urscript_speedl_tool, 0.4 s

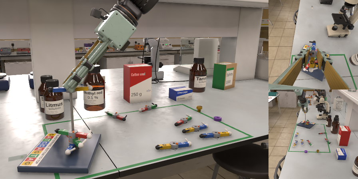R -187 157 718, -63 76 -18, -28 0 96, 29. Base. Camera 1296, 0 24 97, 100 -1 0

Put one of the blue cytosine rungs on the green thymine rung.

speedl(in_tool([-0.020, 0.000, 0.022, 0.00, 0.00, 0.00]), a=5)
rq_move(227)
set_base([0.000, 0.000, 0.000])
